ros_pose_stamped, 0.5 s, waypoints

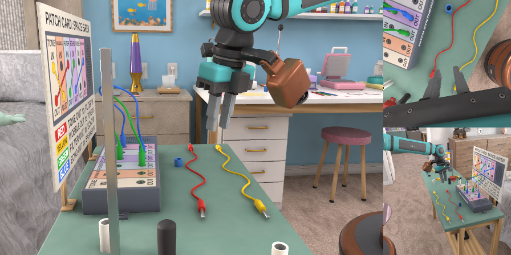R 712 277 149, 13 -12 -98, -70 -71 -1, 27. Camera 725 934 300, 6 -97 -24, -100 -6 1
pose: {position: {x: 0.7116, y: 0.2768, z: 0.1492}, orientation: {x: 0.921, y: -0.379, z: 0.084, w: 0.028}}
gripper: {position: 0.0265}

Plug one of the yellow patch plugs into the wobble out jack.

pose: {position: {x: 0.6485, y: 0.3235, z: 0.0957}, orientation: {x: 0.775, y: -0.556, z: -0.242, w: -0.176}}
